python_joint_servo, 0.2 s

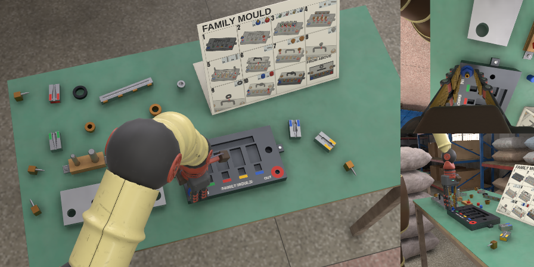R joints 58 18 40 102 -1 20 -139, 275 -390 55, -1 0 -100, 99 -14 -1, 34. Torso joints 284. Base. Camera -99 -149 1433, 33 -23 -91, -56 -83 1
arm.servo_j([1.009, 0.320, 0.695, 1.788, -0.012, 0.341, -2.429])
arm.gripper.move(0.034)
torso.move(0.284)
base.move(0.000, 0.000, 0.000)

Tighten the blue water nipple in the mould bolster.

arm.servo_j([1.008, 0.320, 0.695, 1.788, -0.012, 0.341, -2.430])
arm.gripper.move(0.014)
